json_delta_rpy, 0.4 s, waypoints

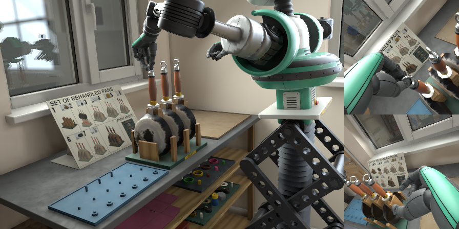R 389 -182 383, 1 88 -47, 100 -2 0, 21, tips 14 22 125, 15 72 126, 6 43 74, -10 40 66, -22 39 59. L 472 200 377, 1 -2 -100, -95 32 -1, 0, tips 22 -43 124, 24 -51 126, 5 -48 124, -10 -43 56, -22 -42 51. Base. Camera -274 1145 490, 55 -80 -25, -83 -56 -6

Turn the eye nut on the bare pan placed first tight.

{"right": {"position": {"x": 0.5, "y": -0.9, "z": -0.1}, "thumb": {"thumb_x": 0.2, "thumb_y": 0.2, "thumb_z": 0.0}, "index": {"index_x": -0.1, "index_y": -0.3, "index_z": 0.0}, "middle": {"middle_x": -0.1, "middle_y": 0.1, "middle_z": 0.2}, "ring": {"ring_x": -0.1, "ring_y": -0.3, "ring_z": -0.2}, "little": {"little_x": 0.1, "little_y": 0.8, "little_z": -0.2}}, "left": {"position": {"x": 0.2, "y": -6.6, "z": 0.6}, "rotation": {"roll": 0.0, "pitch": 0.6, "yaw": 1.6}, "thumb": {"thumb_x": -2.1, "thumb_y": -26.6, "thumb_z": -13.2}, "index": {"index_x": -5.4, "index_y": 20.8, "index_z": -10.4}, "middle": {"middle_x": 0.0, "middle_y": 9.0, "middle_z": -6.0}, "ring": {"ring_x": -0.1, "ring_y": -0.3, "ring_z": -0.2}, "little": {"little_x": 0.4, "little_y": 0.0, "little_z": 0.0}}, "base": {"forward": 0.1, "left": -0.1, "turn_left": 0.0}}
